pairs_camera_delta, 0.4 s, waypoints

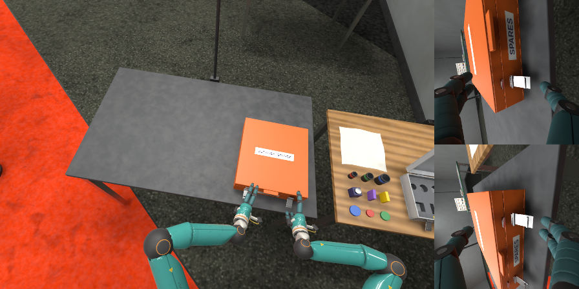R 359 281 1041, 14 -48 87, -15 86 49, 115, tips 0 -67 145, 12 66 147, -12 65 146. L 151 247 1049, 33 -42 85, -28 81 51, 115, tips 0 67 146, 12 -65 147, -12 -66 147. Base. Camera 1124, 5 -46 -89

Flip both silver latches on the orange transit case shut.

R: position x=+0 y=-2 z=+8 rotation rx=-0.3 ry=+0.0 rz=+0.0 thumb thumb_x=+0 thumb_y=+0 thumb_z=+0 index index_x=+0 index_y=+0 index_z=-1 middle middle_x=+0 middle_y=+0 middle_z=+0 | L: position x=+0 y=-5 z=+9 rotation rx=-0.2 ry=+0.2 rz=+0.2 grip=+1 thumb thumb_x=+0 thumb_y=-1 thumb_z=+0 index index_x=+0 index_y=+0 index_z=+0 middle middle_x=+0 middle_y=+0 middle_z=+0 | base forward=+1 left=+0 turn_left=+0.0
